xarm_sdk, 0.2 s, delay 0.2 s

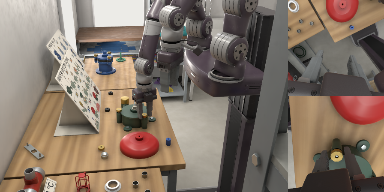R 350 53 928, 0 -1 -100, 93 37 -1, 35. L 291 279 1160, 1 -1 -100, -62 -78 0, 54. Base. Camera 472 1157 1545, -10 -90 -43, -99 11 -1
right.set_servo_cartesian([350.5, 53.4, 928.3, -179.6, 0.3, 111.5])
right.set_gripper_position(317)
left.set_servo_cartesian([290.9, 278.8, 1159.9, 179.8, -0.6, -38.3])
left.set_gripper_position(489)
base.move(0.0, 0.0, 0.0)

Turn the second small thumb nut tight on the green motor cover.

right.set_servo_cartesian([351.0, 53.3, 927.9, -179.3, -0.1, 141.2])
left.set_servo_cartesian([291.0, 278.7, 1159.9, 179.8, -0.5, -38.3])
